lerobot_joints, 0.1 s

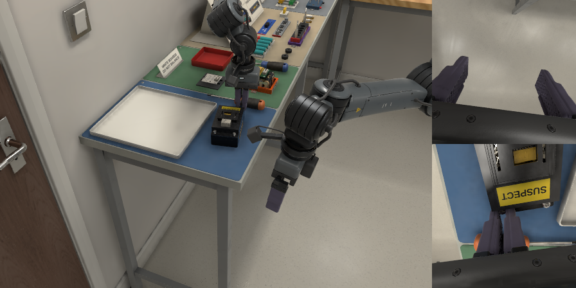R joints 33 47 -66 108 -79 -40 -87, 326 -228 54, 0 0 -100, 70 -71 0, 8. L joints 12 -5 -12 90 30 -100 100, 500 146 109, 5 -14 -99, -89 -46 2, 94. Torso joints 626. Base. Camera 954 566 742, -43 -64 -64, -82 57 -1
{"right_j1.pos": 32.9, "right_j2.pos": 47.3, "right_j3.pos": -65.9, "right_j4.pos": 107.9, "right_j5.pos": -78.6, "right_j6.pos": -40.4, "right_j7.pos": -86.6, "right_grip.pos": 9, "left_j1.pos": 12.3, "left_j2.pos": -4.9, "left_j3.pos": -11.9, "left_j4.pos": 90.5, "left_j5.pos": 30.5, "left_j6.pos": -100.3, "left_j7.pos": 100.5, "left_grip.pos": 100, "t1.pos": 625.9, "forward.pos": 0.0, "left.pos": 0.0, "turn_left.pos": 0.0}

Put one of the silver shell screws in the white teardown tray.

{"right_j1.pos": 33.3, "right_j2.pos": 47.5, "right_j3.pos": -65.8, "right_j4.pos": 108.6, "right_j5.pos": -79.5, "right_j6.pos": -40.1, "right_j7.pos": -85.5, "right_grip.pos": 0, "left_j1.pos": 12.3, "left_j2.pos": -4.9, "left_j3.pos": -11.9, "left_j4.pos": 90.4, "left_j5.pos": 30.5, "left_j6.pos": -100.3, "left_j7.pos": 100.5, "left_grip.pos": 100, "t1.pos": 625.9, "forward.pos": 0.0, "left.pos": 0.1, "turn_left.pos": 0.0}
